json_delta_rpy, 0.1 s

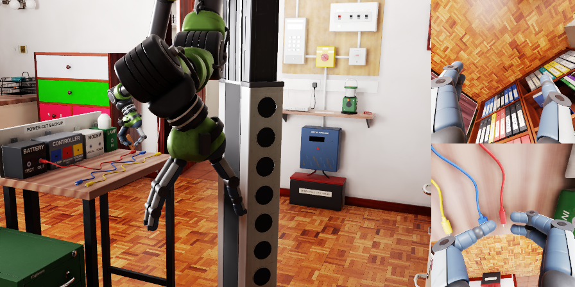R 138 -634 834, 3 -3 -100, 70 -71 4, 21, tips 0 -20 129, 12 19 131, -12 18 131. L 316 715 1007, 0 0 -100, -100 0 0, 126, tips 0 75 145, 12 -74 147, -12 -74 147. Base. Camera 550 1373 1261, -37 -91 -20, -93 37 1

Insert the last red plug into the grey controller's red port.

{"right": {"position": {"x": 0.4, "y": 0.0, "z": -7.6}, "rotation": {"roll": 0.0, "pitch": 0.0, "yaw": 0.2}}}
